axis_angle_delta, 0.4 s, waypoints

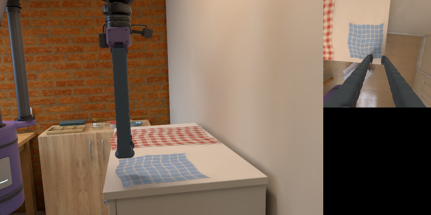R 714 125 1055, -1 0 -100, 68 -73 -1, 46. Camera 1233 -376 1254, -61 78 -14, 79 61 -4

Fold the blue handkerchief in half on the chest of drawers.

position: 1.3 -0.6 -2.1; rotation: -0.01 -0.19 0.98 5.7; gripper: 4.6
